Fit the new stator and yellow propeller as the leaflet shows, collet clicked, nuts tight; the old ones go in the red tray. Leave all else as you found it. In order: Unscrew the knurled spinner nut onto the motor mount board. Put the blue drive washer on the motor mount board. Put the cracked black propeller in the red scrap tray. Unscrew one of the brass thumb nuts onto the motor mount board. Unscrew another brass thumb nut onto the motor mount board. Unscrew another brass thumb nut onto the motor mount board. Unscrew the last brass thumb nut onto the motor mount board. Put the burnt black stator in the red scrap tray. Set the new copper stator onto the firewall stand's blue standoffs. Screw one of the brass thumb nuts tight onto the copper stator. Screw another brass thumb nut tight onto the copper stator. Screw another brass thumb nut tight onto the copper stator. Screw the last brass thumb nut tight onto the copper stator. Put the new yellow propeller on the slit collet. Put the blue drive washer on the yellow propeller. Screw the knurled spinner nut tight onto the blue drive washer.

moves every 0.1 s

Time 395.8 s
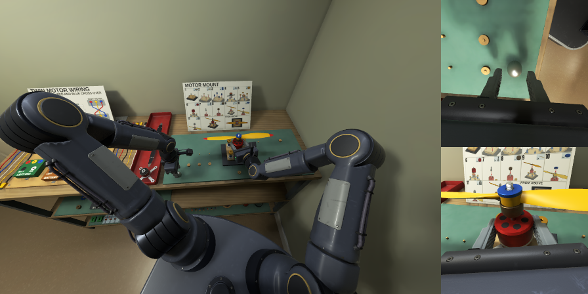C551 R521653382469526591595500533057e581575307 L445670346500600500507500400042e419550306 E520552

L501518499
L500515499
L500508499
hold
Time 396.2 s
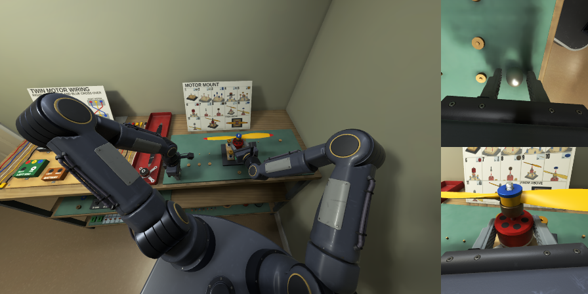C551 R521653382469526591595500533057e581575307 L445677345500600500507500400042e417554311 E520552

hold
L500499499500500500460
L500499499500500500460
L501499499500499500460
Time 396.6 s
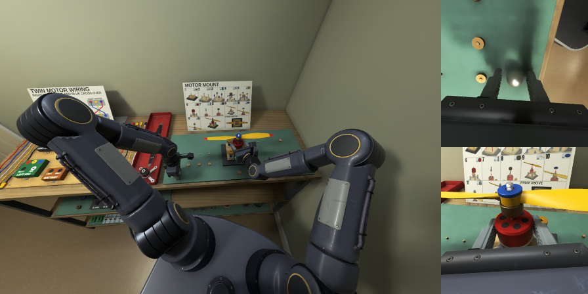C551 R521653382469526591595500533057e581575307 L445677346500600500507500400042e417554311 E520552

hold
L500499499500500500468
hold
hold
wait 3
